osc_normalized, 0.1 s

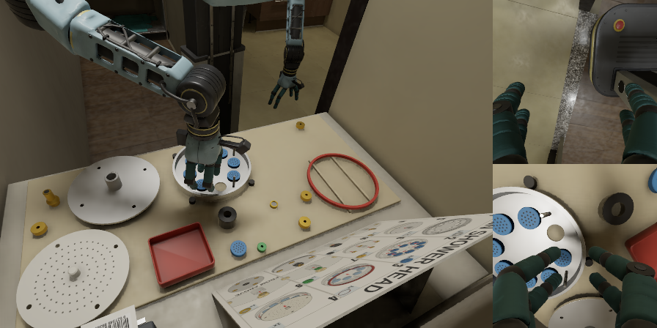R 389 -331 881, 0 0 -100, 69 -72 0, 31, tips 19 -24 131, 19 24 131, -19 26 132, -19 -24 131. L -1 310 640, 0 0 -100, 0 -100 0, 112, tips 19 66 131, 19 -66 131, -19 -66 131, -19 66 131. Base. Camera 743 -527 1358, -52 45 -73, 59 80 8

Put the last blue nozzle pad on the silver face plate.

[0.166, -0.032, -0.007, 0.001, 0.003, 0.164, 0.45, 0.000, 0.000, 0.000, 0.000, 0.000, 0.000, 0.000, 0.000, 0.000, 0.000, 0.000, 0.000, 0.002, -0.001, 0.000, 0.000, 0.000, 0.000, -1.00, 0.000, 0.000, 0.000, 0.000, 0.000, 0.000, 0.000, 0.000, 0.000, 0.000, 0.000, 0.000, 0.000, 0.000, 0.000]
